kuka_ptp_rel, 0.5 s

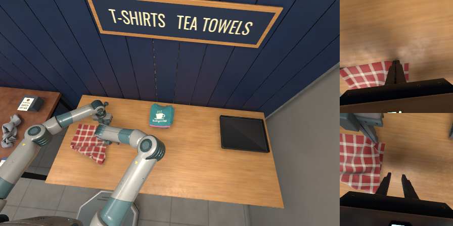R joints 106 29 -119 111 -88 63 -101, 571 -118 895, 7 4 -100, 0 -100 -4, 39. L joints 82 1 -95 49 -87 88 48, 705 1 816, -16 3 -99, 1 -100 -4, 2. Torso joints 683. Base. Camera 278 -496 1970, 47 2 -88, 10 -99 4

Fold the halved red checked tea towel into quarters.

R: PTP_REL {A1 -0.04, A2 -0.08, A3 0.03, A4 -0.19, A5 0.05, A6 0.02, A7 -0.12}
L: PTP_REL {A1 3.99, A2 5.88, A3 1.45, A4 9.91, A5 1.09, A6 1.84, A7 3.91}
L: GRIP(0.0)
